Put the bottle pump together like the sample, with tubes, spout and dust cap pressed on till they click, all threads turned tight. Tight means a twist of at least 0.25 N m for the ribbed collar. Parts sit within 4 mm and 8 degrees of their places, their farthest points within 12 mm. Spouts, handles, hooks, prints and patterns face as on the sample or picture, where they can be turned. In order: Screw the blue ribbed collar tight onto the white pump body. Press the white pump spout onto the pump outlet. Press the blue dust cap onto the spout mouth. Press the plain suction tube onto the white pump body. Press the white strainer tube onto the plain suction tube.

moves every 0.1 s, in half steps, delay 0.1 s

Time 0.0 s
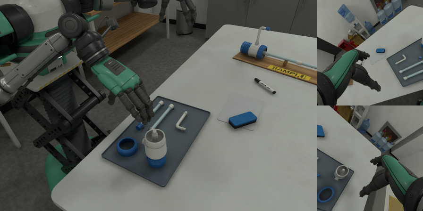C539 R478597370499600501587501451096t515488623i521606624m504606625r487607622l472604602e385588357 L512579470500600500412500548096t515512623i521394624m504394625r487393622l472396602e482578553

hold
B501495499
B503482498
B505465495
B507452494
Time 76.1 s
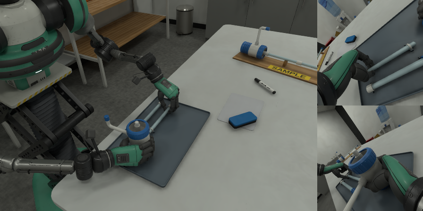C539 R479657401535529589594493466041t516519622i521577624m504573625r488579622l472584609e357634368 L503665448499600498414500550007t515466624i524444625m509444625r491460559l479460554e430632527

R500504500502500502500l501497500 L499446496498500500500
L496438491496500503500r499499498l500499499
L491436477487498509500
R500504500500500502500 L483438458473498516500
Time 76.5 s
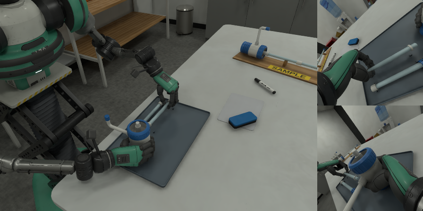C539 R479657401534528590594495466041t516519622i521577624m505573625r488579622l473583609e357634368 L502656447499600497414501550007t515466624i524444625m509444625r490459557l479460552e433630527

L474438442454498526500t504471487m496514493r500499499l500499499
R500506500 L470436431441498532500
R500506500500500502500 L469436427432498536500
L468436423428498539500
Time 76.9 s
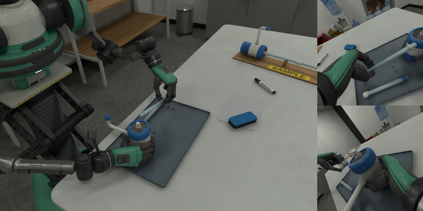C539 R480658401534528590594496466041t516519622i521577624m505573625r488579622l473583609e357634367 L497643436484594470413501549007t515466624i524444625m507444625r490457556l478458551e433633521

L466438423426498539500
L466440421426498539500
L466444421428498539500e456520452
L466446421428498539500e469510478
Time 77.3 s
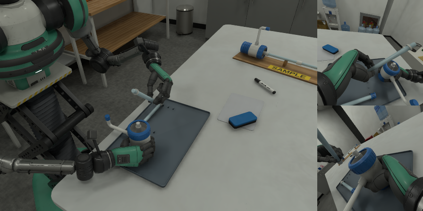C539 R480658401534528590594497466041t516519622i521577624m505573625r488579622l473584609e357634367 L489628416461555426412502547007t515466624i524444625m507444625r490457556l478458551e423640507

L469456429434498538500e476506491
L474470440443498532500e478504494
L478488449458498523500e485502497
L480508459475498515500e495500505
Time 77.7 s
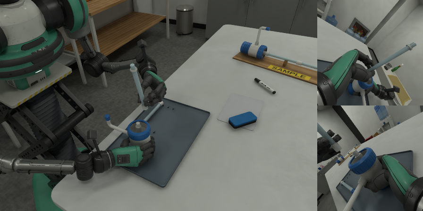C539 R480658401534528590594497466041t516519622i521577624m505573625r488579622l473583609e357634367 L483618403454513412411501546007t515466624i524444625m507444625r490457556l478458551e420640506

L483520469487500509500e504498509
L487522474e508498509
L492516481
L494510489
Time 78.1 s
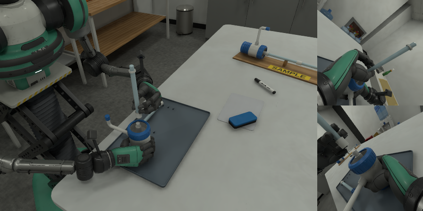C539 R480658401534528590594497466041t516519622i521577624m505573625r488579622l473583609e357634367 L479620396454498411411500546007t515466624i524444625m507444625r490457556l478458551e420640507

hold
Rl499496501 L500500498
hold
hold
hold
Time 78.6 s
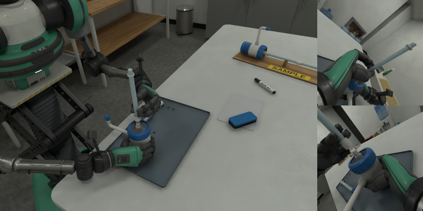C539 R480658401534528590594497466041t516519622i521577624m505573625r488579622l473583609e357634367 L479621395454499411411500546007t515466624i524444625m507444625r490457556l478458551e420640507

Rl500497500 L500500500
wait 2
L500502500498498500500
L500502498
L500504498498500502500
L502506498
L502512500498500502500
